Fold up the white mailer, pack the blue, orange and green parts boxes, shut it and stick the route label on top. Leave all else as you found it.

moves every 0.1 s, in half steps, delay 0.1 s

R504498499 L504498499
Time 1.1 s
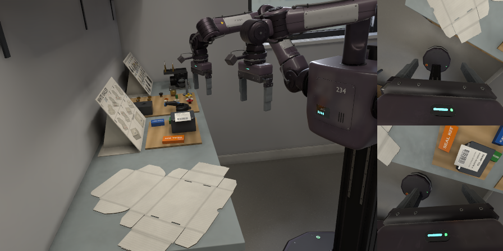C523 R507595579500600500457500590110e581525598 L544580476500600500457500590110e631513458

R504496499 L504496499
R503488500e494490497 L503488500e494492503
R503476500e494478497 L503478500e493480502
R504468499e496468499 L504468499e494470500
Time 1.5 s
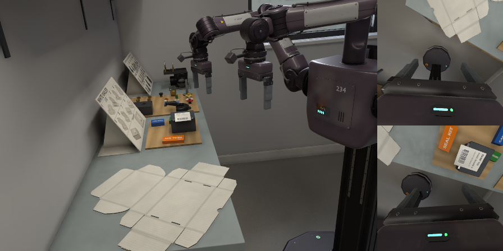C523 R507594579500600500457500590110e581524598 L544578476500600500457500590110e631512458

R504460499e494462497 L504460499e496464501
R504450499e496458493 L504452499e496460504
R501446499e496456490 L503448497e496460507
R501454499e496458493 L503454497e494462503
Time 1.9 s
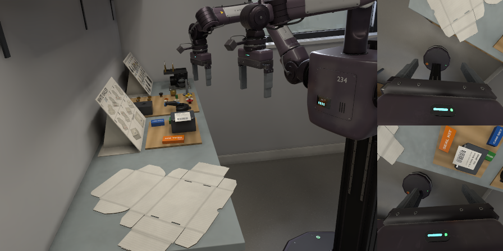C523 R507584579500600500457501590110e581516598 L544568476500600500457500591110e631504458

R503458500e494460497 L503460500e493462502
R503458500e496462499 L503460500e494462500
R504458499e496460499 L503458500e496462501
R504458499e496460496 L504458499e496462501
